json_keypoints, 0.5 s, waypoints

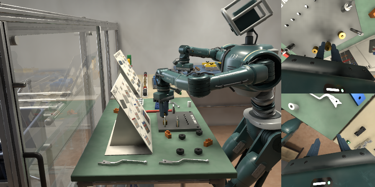R 300 -399 136, 0 -1 -100, 77 -64 1, 56. L 468 59 55, 0 0 -100, 71 71 0, 21. Base. Camera 546 1376 493, 3 -97 -24, -100 -2 -4
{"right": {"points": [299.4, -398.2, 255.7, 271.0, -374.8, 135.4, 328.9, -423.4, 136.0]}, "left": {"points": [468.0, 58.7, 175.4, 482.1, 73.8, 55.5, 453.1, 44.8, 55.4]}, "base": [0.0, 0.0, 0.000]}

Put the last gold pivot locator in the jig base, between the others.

{"right": {"points": [299.5, -398.0, 255.6, 271.2, -374.0, 135.4, 329.3, -422.5, 135.8]}, "left": {"points": [466.2, 57.2, 165.8, 473.1, 65.1, 45.9, 458.7, 50.7, 45.8]}, "base": [-0.3, -0.6, 0.000]}
